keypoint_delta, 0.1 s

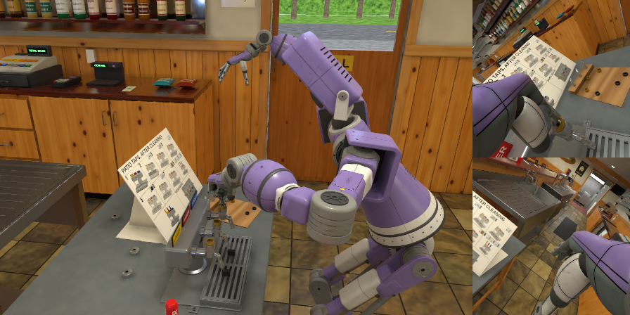R -9 365 1683, -12 99 -5, -99 -12 1, 96, tips 15 -12 123, 21 106 124, 4 106 125, -13 107 122. L -42 604 1050, -9 98 15, 53 17 -83, 0, tips 21 -44 80, 17 -48 125, 6 -44 75, -10 -40 66. Base. Camera 789, 0 40 92, 100 0 0

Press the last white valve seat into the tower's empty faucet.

R500499500t500500500i500500500r500500500 L500501498500499500500499500t500500500i500500500m500500500r500500500 B500500500
